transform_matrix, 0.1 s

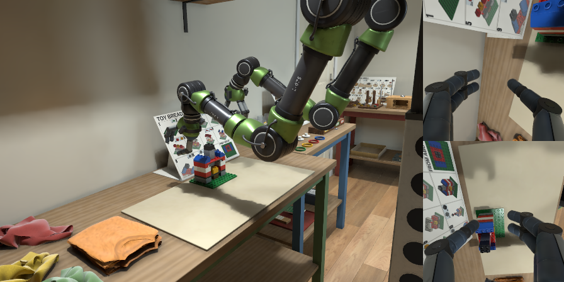R 603 -112 1035, 0 0 -100, -100 0 0, 45, tips 0 -32 146, 12 31 147, -12 30 147. L 672 180 989, 72 -4 -69, -69 -4 -72, 45, tips 0 31 146, 12 -30 147, -12 -31 147. Base. Camera -192 996 1317, 62 -74 -26, -77 -63 -4
right matrix: -0.003 -1.000 0.001 0.603 -1.000 0.003 -0.002 -0.112 0.002 -0.001 -1.000 1.035; gripper: 0.045; thumb: 0.000 -0.032 0.146; index: 0.012 0.031 0.147; middle: -0.012 0.030 0.147
left matrix: -0.001 -0.693 0.721 0.672 -0.998 -0.042 -0.042 0.180 0.059 -0.720 -0.692 0.989; gripper: 0.045; thumb: 0.000 0.031 0.146; index: 0.012 -0.030 0.147; middle: -0.012 -0.031 0.147
base: 0.000 0.000 0.000

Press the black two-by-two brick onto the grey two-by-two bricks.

done
